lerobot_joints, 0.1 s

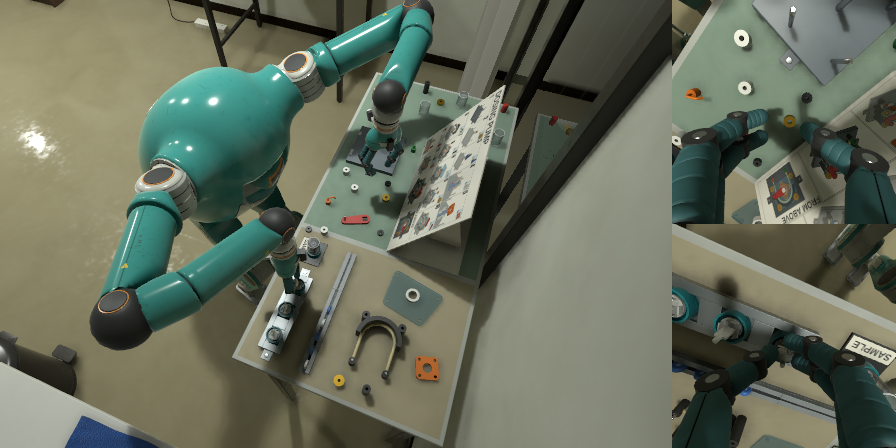R joints 135 80 -92 139 100 -79 -44, 376 -175 57, 6 -3 -100, -64 76 -6, 7, tips 0 -14 146, 12 7 146, -12 14 147. L joints 132 88 -80 135 -68 88 132, 375 204 112, 0 0 -100, 55 84 0, 30, tips 0 24 145, 12 -23 147, -12 -23 147. Torso joints 319. Base. Camera 690 -416 965, -30 41 -86, 81 59 0
{"right_j1.pos": 135.4, "right_j2.pos": 79.7, "right_j3.pos": -92.4, "right_j4.pos": 138.9, "right_j5.pos": 100.2, "right_j6.pos": -78.7, "right_j7.pos": -44.1, "right_grip.pos": 6, "right_thumb_x.pos": 0.0, "right_thumb_y.pos": -13.7, "right_thumb_z.pos": 146.2, "right_index_x.pos": 11.5, "right_index_y.pos": 7.4, "right_index_z.pos": 146.4, "right_middle_x.pos": -11.5, "right_middle_y.pos": 14.2, "right_middle_z.pos": 146.9, "left_j1.pos": 132.4, "left_j2.pos": 87.9, "left_j3.pos": -79.6, "left_j4.pos": 134.7, "left_j5.pos": -68.1, "left_j6.pos": 87.9, "left_j7.pos": 132.4, "left_grip.pos": 24, "left_thumb_x.pos": 0.0, "left_thumb_y.pos": 23.9, "left_thumb_z.pos": 145.4, "left_index_x.pos": 11.5, "left_index_y.pos": -22.9, "left_index_z.pos": 146.9, "left_middle_x.pos": -11.5, "left_middle_y.pos": -23.1, "left_middle_z.pos": 146.9, "t1.pos": 319.0, "forward.pos": 0.0, "left.pos": 0.0, "turn_left.pos": 0.0}

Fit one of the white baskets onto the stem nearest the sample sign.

{"right_j1.pos": 134.8, "right_j2.pos": 80.0, "right_j3.pos": -92.5, "right_j4.pos": 139.2, "right_j5.pos": 99.3, "right_j6.pos": -78.1, "right_j7.pos": -43.9, "right_grip.pos": 3, "right_thumb_x.pos": 0.0, "right_thumb_y.pos": -11.0, "right_thumb_z.pos": 144.9, "right_index_x.pos": 11.5, "right_index_y.pos": 7.3, "right_index_z.pos": 146.4, "right_middle_x.pos": -11.5, "right_middle_y.pos": 10.4, "right_middle_z.pos": 145.7, "left_j1.pos": 132.4, "left_j2.pos": 87.9, "left_j3.pos": -79.6, "left_j4.pos": 134.7, "left_j5.pos": -68.1, "left_j6.pos": 87.9, "left_j7.pos": 132.4, "left_grip.pos": 24, "left_thumb_x.pos": 0.0, "left_thumb_y.pos": 24.2, "left_thumb_z.pos": 145.5, "left_index_x.pos": 11.5, "left_index_y.pos": -22.8, "left_index_z.pos": 146.9, "left_middle_x.pos": -11.5, "left_middle_y.pos": -23.0, "left_middle_z.pos": 147.0, "t1.pos": 319.0, "forward.pos": 0.0, "left.pos": 0.0, "turn_left.pos": 0.0}
